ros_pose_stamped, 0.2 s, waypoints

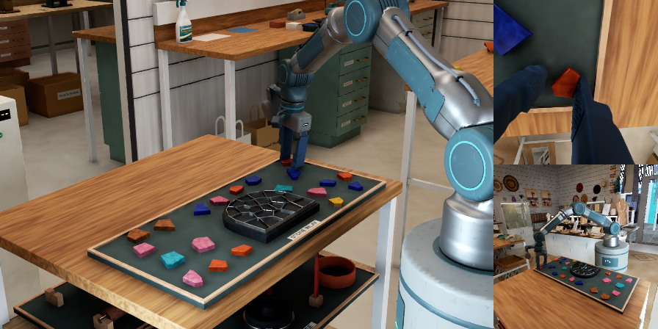R 535 -535 906, 10 -7 -99, 81 -58 13, 36. Base. Camera 134 1071 1516, 29 -89 -35, -95 -30 -1
pose: {position: {x: 0.5354, y: -0.5353, z: 0.9062}, orientation: {x: 0.887, y: 0.457, z: 0.029, w: 0.057}}
gripper: {position: 0.0360}
base: {forward: 0.0000, left: 0.0000, turn_left: 0.000}

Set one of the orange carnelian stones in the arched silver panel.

pose: {position: {x: 0.5353, y: -0.5356, z: 0.9062}, orientation: {x: 0.887, y: 0.457, z: 0.029, w: 0.056}}
gripper: {position: 0.0160}
